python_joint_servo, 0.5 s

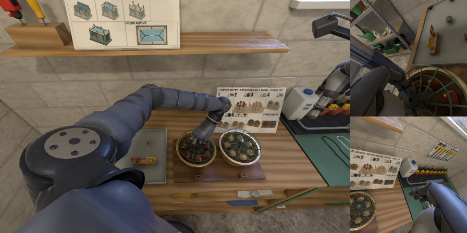R joints 98 20 -70 97 -116 102 -111, 554 -27 538, 0 0 -100, 100 0 0, 96, tips 15 -12 123, 21 106 124, 4 106 125, -13 107 122, -28 104 102. L joints 66 33 -86 72 94 -106 -146, 471 239 169, 0 0 -100, 99 -11 0, 24, tips 15 -26 124, 25 -66 125, 6 -64 125, -10 -43 56, -22 -42 50. Torso joints 924. Base. Head 43 47. Camera 109 55 775, 49 46 -74, 68 -73 0
right.servo_j([1.710, 0.353, -1.216, 1.698, -2.029, 1.776, -1.931])
right.gripper.move(0.096)
right.move_thumb(0.015, -0.012, 0.123)
right.move_index(0.021, 0.106, 0.124)
right.move_middle(0.004, 0.106, 0.125)
right.move_ring(-0.013, 0.107, 0.122)
right.move_little(-0.028, 0.104, 0.102)
left.servo_j([1.157, 0.580, -1.509, 1.252, 1.646, -1.852, -2.549])
left.gripper.move(0.024)
left.move_thumb(0.015, -0.026, 0.124)
left.move_index(0.025, -0.066, 0.125)
left.move_middle(0.006, -0.064, 0.125)
left.move_ring(-0.010, -0.043, 0.056)
left.move_little(-0.022, -0.042, 0.050)
torso.move(0.924)
base.move(0.000, 0.000, 0.000)
head.move(0.753, 0.825)

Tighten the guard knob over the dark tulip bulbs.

right.servo_j([1.713, 0.351, -1.215, 1.695, -2.027, 1.778, -1.932])
left.servo_j([1.319, 0.538, -1.805, 1.394, 1.552, -1.811, -2.924])
left.gripper.move(0.009)
left.move_thumb(0.017, -0.056, 0.113)
left.move_index(0.022, -0.049, 0.120)
left.move_middle(0.006, -0.051, 0.119)
left.move_little(-0.021, -0.041, 0.051)
torso.move(0.923)
base.move(0.000, 0.000, 0.001)
